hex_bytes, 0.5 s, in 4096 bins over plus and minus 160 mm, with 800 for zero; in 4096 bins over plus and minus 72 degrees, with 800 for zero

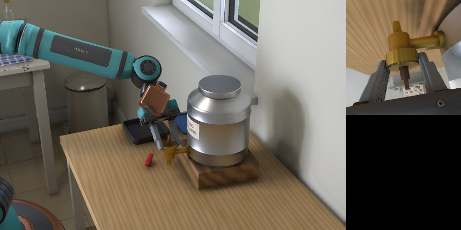R -17 880 1399, 30 71 -64, 90 0 43, 43. Camera 1843, 0 49 87, 100 1 0

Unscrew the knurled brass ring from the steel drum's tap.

7D97EA7FD58D80D57EB3C
